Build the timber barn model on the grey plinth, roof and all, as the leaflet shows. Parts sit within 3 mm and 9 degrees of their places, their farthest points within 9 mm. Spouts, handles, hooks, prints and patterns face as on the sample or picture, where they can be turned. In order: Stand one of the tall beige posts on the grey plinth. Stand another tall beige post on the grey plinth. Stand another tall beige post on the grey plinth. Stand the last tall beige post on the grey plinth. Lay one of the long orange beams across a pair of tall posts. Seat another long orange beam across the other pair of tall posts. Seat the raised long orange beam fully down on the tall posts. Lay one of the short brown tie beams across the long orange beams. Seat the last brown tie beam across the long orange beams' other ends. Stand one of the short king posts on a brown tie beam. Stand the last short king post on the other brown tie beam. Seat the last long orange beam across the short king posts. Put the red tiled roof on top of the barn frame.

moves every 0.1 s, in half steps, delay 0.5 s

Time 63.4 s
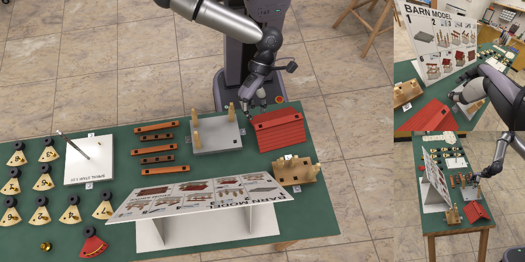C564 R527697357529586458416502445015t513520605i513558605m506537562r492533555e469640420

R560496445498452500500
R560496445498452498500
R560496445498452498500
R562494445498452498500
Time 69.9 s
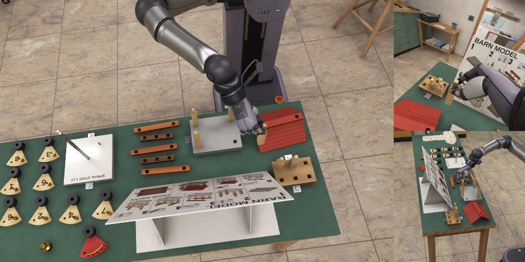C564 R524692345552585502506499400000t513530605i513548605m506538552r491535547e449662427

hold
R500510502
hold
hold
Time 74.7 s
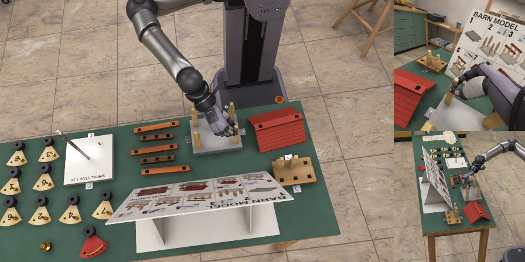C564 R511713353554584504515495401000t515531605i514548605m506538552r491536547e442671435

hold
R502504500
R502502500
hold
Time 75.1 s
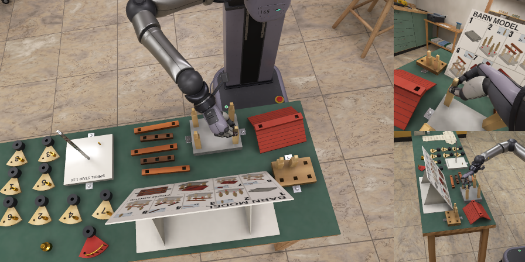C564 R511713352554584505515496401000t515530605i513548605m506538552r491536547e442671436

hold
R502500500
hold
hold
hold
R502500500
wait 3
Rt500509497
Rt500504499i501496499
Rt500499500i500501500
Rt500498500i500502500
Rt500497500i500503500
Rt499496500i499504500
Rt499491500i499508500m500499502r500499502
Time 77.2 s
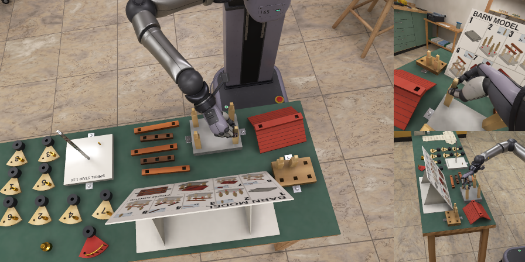C564 R511713352554584505515496401008t514525605i513553605m506538553r492536547e442671435

R502472500
R503448492m500500502
R506426479500502502500
R513430452500506504500
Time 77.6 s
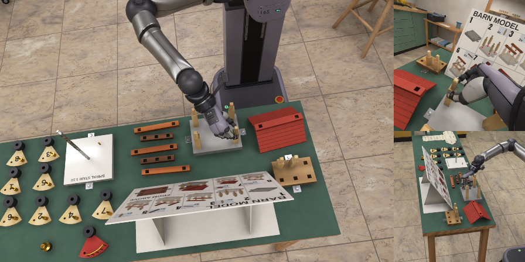C564 R511713352554584505515496401015t513520605i512558605m506537558r492535552e442671435

R519454419503510508500
R521494401505512508500
R523530399505512508500
R519560417503510506500
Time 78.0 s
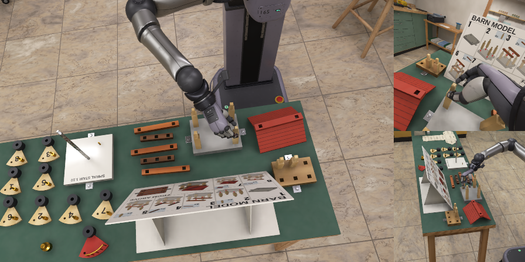C564 R511706351554584505514496401014t513520605i513559605m505536562r492534555e443669435

R514578440501508506500
R508580463
R504570481
R501548494
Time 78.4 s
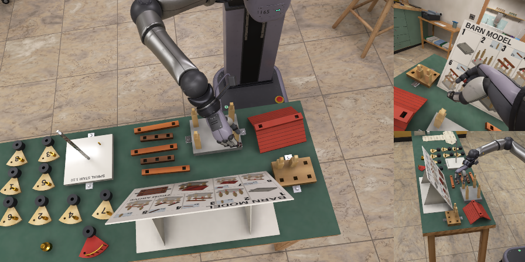C564 R514702337551586504509499400014t513520605i513559605m505536562r492534555e452664423

R502526500
hold
hold
hold
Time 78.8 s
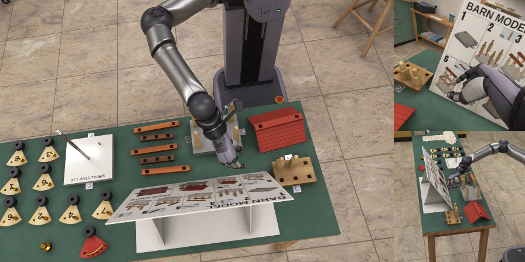C564 R515713329549587503506500400014t513520605i513559605m505536562r492534555e457666417

hold
B499496500
B498487500
R498498502 B496474501
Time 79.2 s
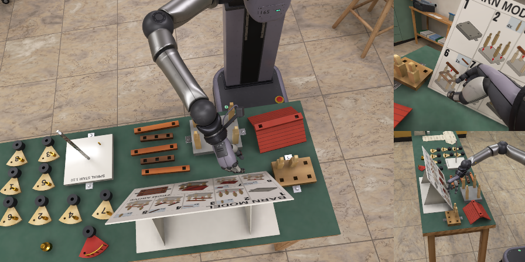C564 R515718328549587502505500400014t513520605i513559605m505536562r492534555e458668416

B494461501
B493450501
B492442501
B491438501
B490437501
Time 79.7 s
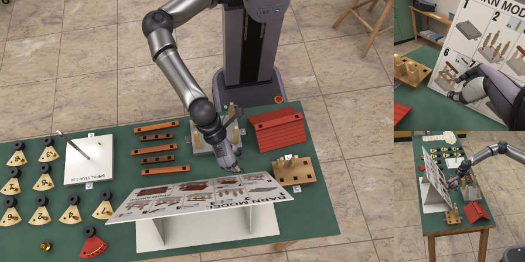C564 R513718328549587502506500400014t513520605i513559605m505536562r492534555e452668416

B491438501
B492443501
B493450500
B494460500
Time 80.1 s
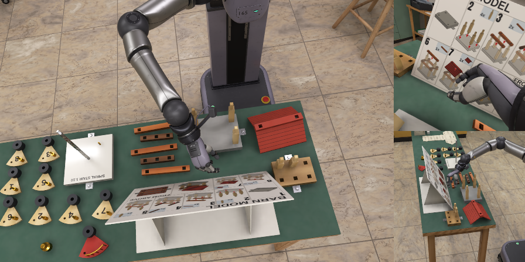C564 R494718329549587503506500400014t513520605i513559605m505536562r492534555e436668416

B496472501
B497485501
hold
hold
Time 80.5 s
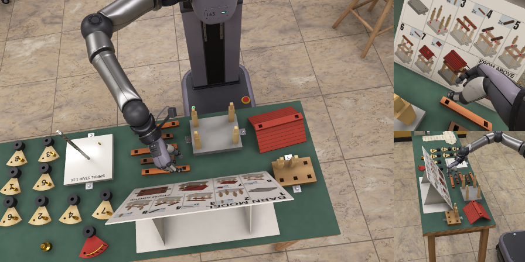C564 R464719329549587503506500400014t513520605i513559605m505536562r492534555e404668417

hold
hold
hold
hold
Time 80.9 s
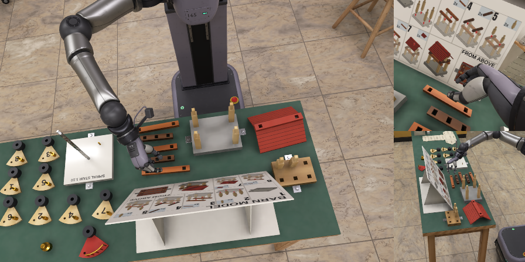C564 R454719329549587503506500400014t513520605i513559605m505536562r492534555e396668417

hold
R502490502t500502500i500499500
R502488502i500498500
R502516504
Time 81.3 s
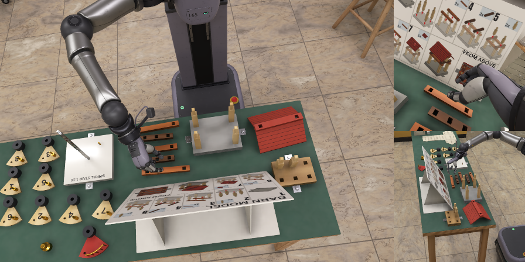C564 R455718329549587503506500400014t513520605i513559605m505536562r492534555e396668417

R503552506
R503570506
R503564506
R502540504
hold
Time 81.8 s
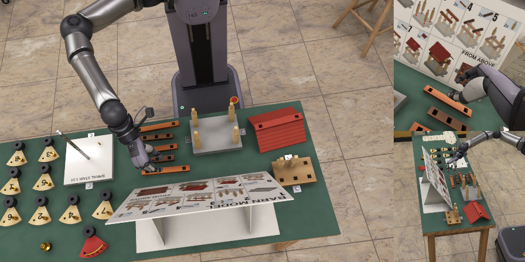C564 R454717329549587503506500400012t513522605i513558605m505536562r492534555e396668417

hold
hold
hold
R502510502
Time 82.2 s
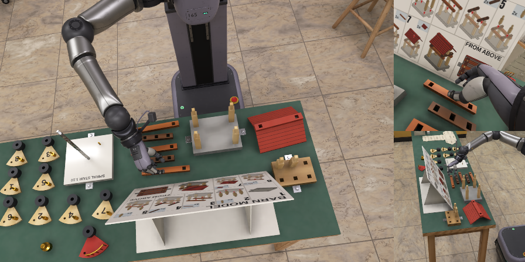C564 R455726330549587503506500400012t513522605i513557605m505536562r492534555e397671416

R502522502
R502534500
R500536500
R500534502
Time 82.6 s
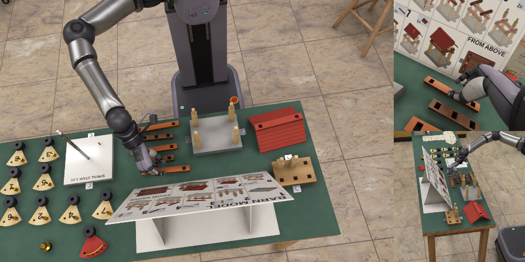C564 R455729330549587503506500400012t513522605i513557605m505536562r492534555e397672416

R500526502
R502516502
hold
hold
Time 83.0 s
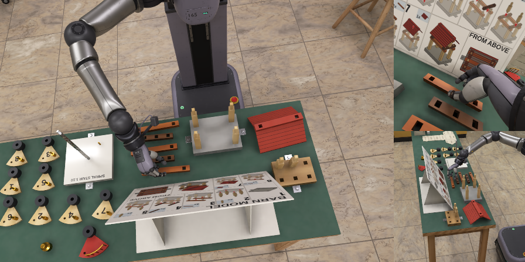C564 R455733330549587503506500400012t513522605i513557605m505536562r492534555e397673415

Rt499505500i500495500
hold
Rt499506500i500494500
hold
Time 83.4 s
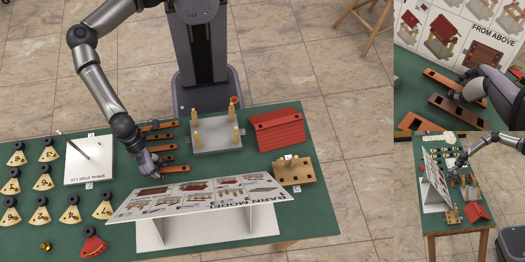C564 R455737330549587503506500400012t513522605i513557605m505536562r492534555e398675415

Rt501515495i502486495m500500499r500500499
Rt503529487i505473487m500500497r500500497
Rt504533483i507469483
Rt503526488i505476488m500500497
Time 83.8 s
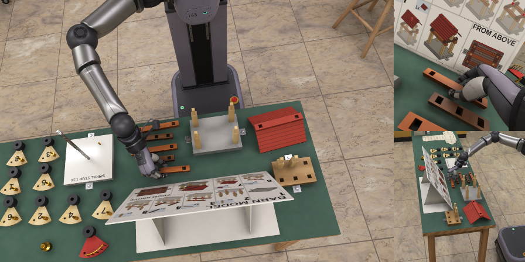C564 R455737330549587503506500400007t513525605i513553606m505536562r492534555e398675415

Rt501517493i503483493m500500497r500500498
Rr500500498
Rm500500497r500500498
Rr500500498
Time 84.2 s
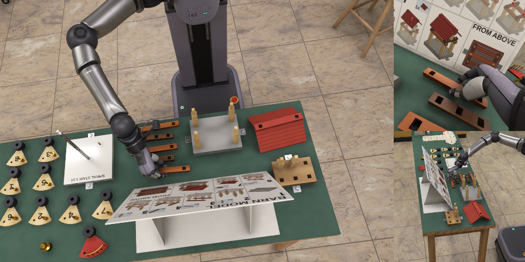C564 R455737330549587503506500400004t513527605i513552605m505536561r492534553e398675415

hold
R500488502m500500498r500501498
R502470502
R504442504
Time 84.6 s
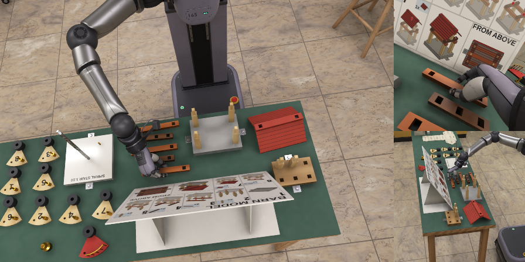C564 R455737330549587503506500400005t513527604i514552605m505537558r492534551e398676415

R511416507t503517494m500501498r500501499
R521398512
R536392518
R553392527
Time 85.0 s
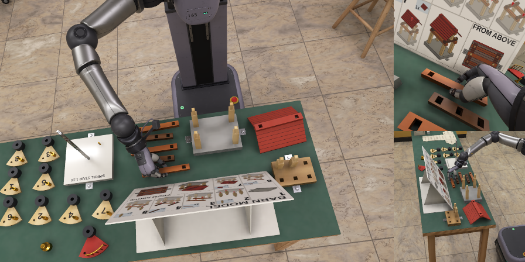C564 R455737330549587503506500400005t513527604i514552605m505537555r492535549e398675415

R572400537500498500500
R589410545
R604422552
R612430557500498500500
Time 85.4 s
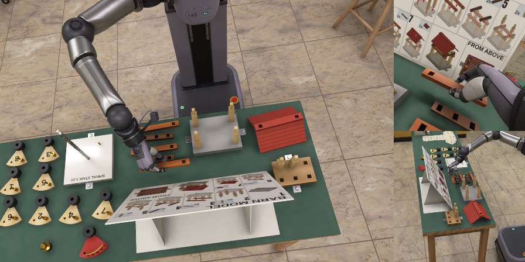C564 R457722331549587503506500400005t513527604i514552605m505538553r492536548e396669417

R618436558r500501499
R618448558500498498500t503521492i503479491
R612466557t503519493i502481492
R591492547502498498500
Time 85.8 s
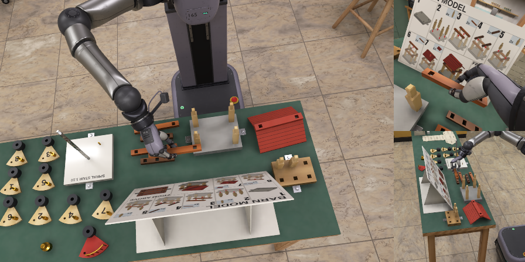C564 R468708337549587503507500400005t513527604i514552605m505538553r492536548e397662417

R559520530t502518493i503483493
R530530515500498500500t501518494
hold
hold
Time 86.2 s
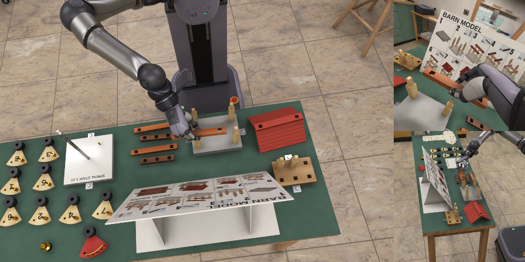C564 R487698346549587503507500400005t514527604i513552605m505538553r492537547e404654415

hold
hold
R502500502
hold
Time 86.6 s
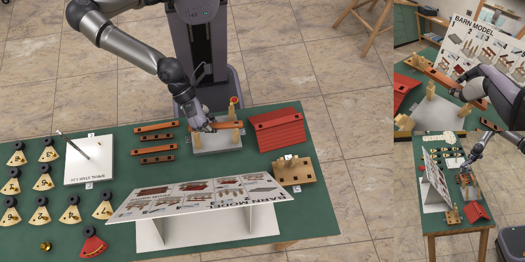C564 R496701350550587504508500400005t515527604i513552605m505538553r492537547e410651413

R502502502498498502500
R502506502496494504500
R502510502494492505500
R502510502494492505500
R502510502
R502512502
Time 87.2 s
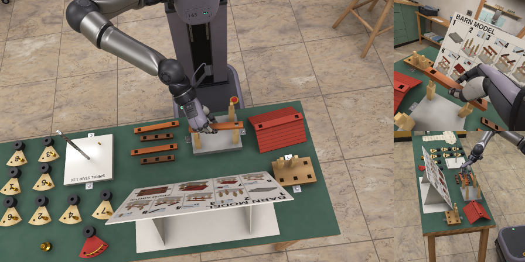C564 R496702350549587504509500400005t515527605i513552605m505538553r492537547e410651413

R502512504498498500500t500518494
R502512502
R502512502
R502512502500498500500
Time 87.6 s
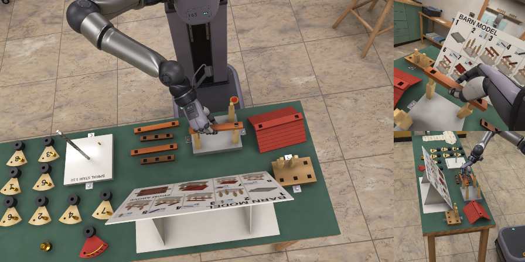C564 R496703350547588504513497401005t515527605i513552605m505538553r492537547e410652412

R502512504
R500512504
R500512504500498500500
R500512504
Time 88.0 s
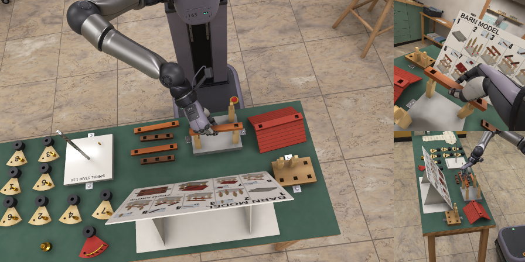C564 R496706351547588503514496401005t514527605i513551605m505538553r492537547e410653412

R502508504500498500500
R502506502
R502498502t500523490i504478490
hold
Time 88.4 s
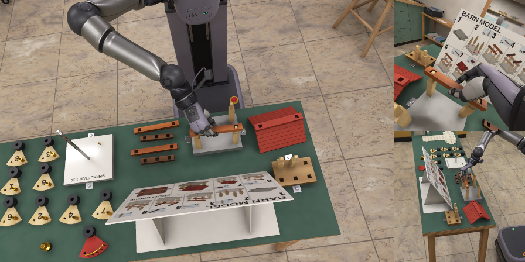C564 R496708351547588504514497401005t514527605i513552605m505538553r492537547e410653412

hold
Ri503477490
hold
hold
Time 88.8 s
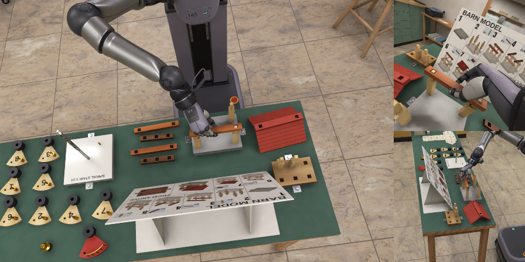C564 R496709351547588504515496401005t514527605i513552605m505538553r492537547e409654412

R504498502t500514496i501486495
Rt500502499i500497499
Rt500499500i500501500
Rt500498500i501503500
Rt500497500i501503500
Rt500495500i501504500m500500501r500499501
Ri499503500m500499505r500498505
Rt499497500m500500505r500497505
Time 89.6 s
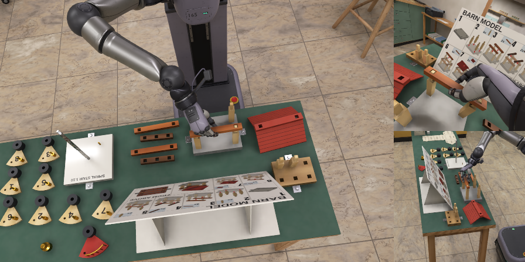C564 R496708351547588504515497401007t514526604i513553605m505538553r492537547e410654412

R502492500t499499500m500500505r500498506
R500476502m500500505r500499504
R492460505t500503500i500499500m500499505r500500504
R475446513500500504500t500508499i500494499m500500502r500500501
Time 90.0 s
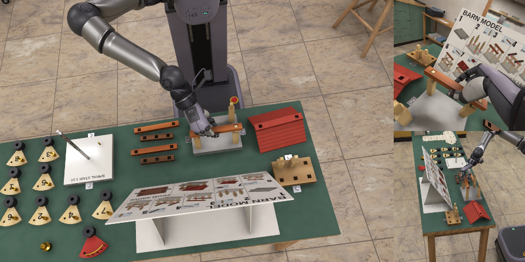C564 R496708351547588504515497401012t514522605i515557605m505538553r492536547e410654412

R450450521501502506500t500503500i500498500m500500501r500500501
R419472530501502508500t499499500i499500500
R395498539501502508500m500500501
R382518544501500510500
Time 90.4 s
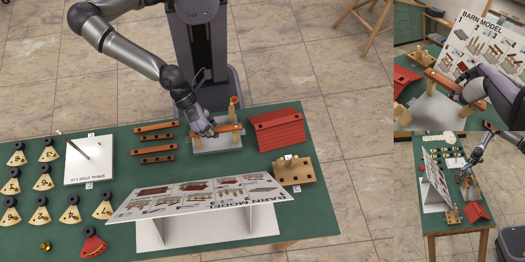C564 R496706351547588504515497401014t513521605i513558605m505537561r492534554e409653412

R378526547501500510500t500499500
R378530549501500512500
R382532546501500510500
R386538544501500510500
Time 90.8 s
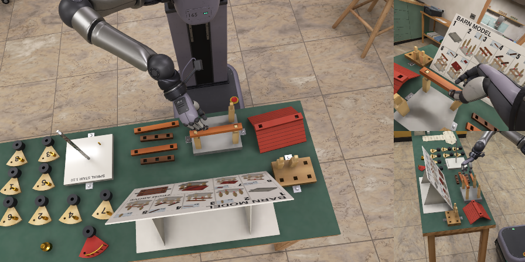C564 R487700354544589504515497401010t513524604i513556605m505537562r492534555e404651417

R395548539501500510500
R413562533501500508500
R432576527501500508500
R456586519
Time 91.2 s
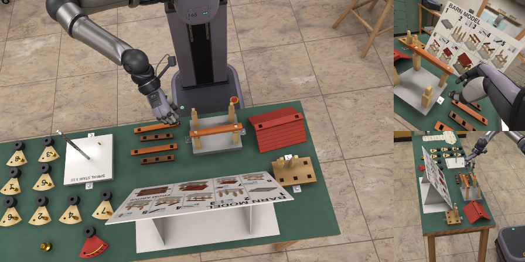C564 R467704361540592504514498401012t512522604i512556605m505537562r492534555e389657429

R473586511
R486574505
R494556503
R498532502
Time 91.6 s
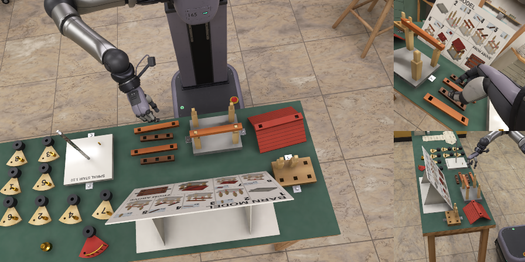C564 R450713367535593504514499401012t512522604i512556605m505537562r492534555e379667442

hold
hold
hold
hold
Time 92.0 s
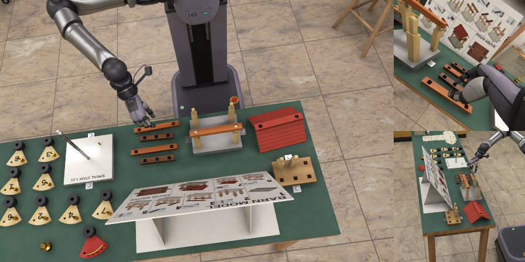C564 R445726369534594504514500401012t512522604i512556605m505537562r492534555e377673446

R504512500
R504524500
R504536500
R502538502
R502534502
